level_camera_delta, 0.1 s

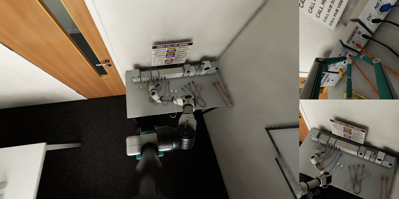R 0 1138 690, -19 45 87, 9 89 -44, 23, tips 0 -17 199, 16 10 199, -15 9 199. Base. Camera 1203, 0 93 36, 100 0 0

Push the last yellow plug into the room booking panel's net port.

R492495473499489500503t500498501i501500500m499501500 B500500500
